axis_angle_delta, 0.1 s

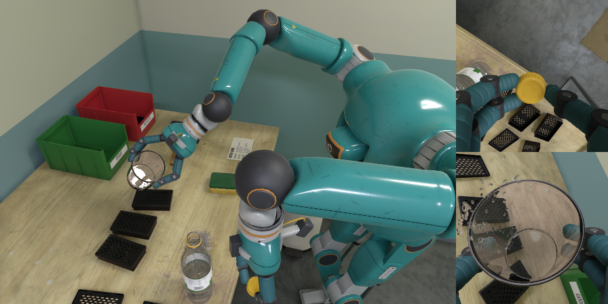R 685 45 202, 80 18 -58, 57 -57 60, 68, tips 0 -46 145, 12 40 146, -12 38 146. L 486 414 254, 0 0 -100, -15 99 0, 22, tips 0 20 145, 12 -20 146, -12 -17 146. Camera 567 709 778, -10 -77 -63, -99 14 -1

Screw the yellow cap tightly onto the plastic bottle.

right position: 1.2 -5.1 -2.0; rotation: 0.72 0.37 -0.59 7.6; gripper: 5.3; thumb: 0.0 1.6 -0.2; index: 0.0 -1.2 -0.2; middle: 0.0 -1.2 -0.2
left position: 0.0 0.0 -0.1; rotation: 0.36 0.93 -0.10 0.1; gripper: 0.8; thumb: 0.0 -1.3 -0.4; index: 0.0 0.9 -0.3; middle: 0.0 1.1 -0.4
